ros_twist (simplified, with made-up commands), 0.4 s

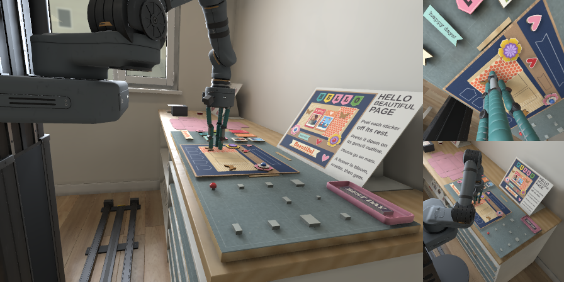R 446 184 42, -1 -1 -100, 100 4 -1, 24. Base. Camera 218 -561 251, 26 93 -25, 97 -25 7

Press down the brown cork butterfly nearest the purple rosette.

twist: {linear: {x: 0.001, y: 0.001, z: -0.010}, angular: {x: 0.00, y: 0.00, z: 0.00}}
gripper: {position: 0.024}
cmd_vel: {linear: {x: 0.000, y: 0.000}, angular: {z: 0.000}}
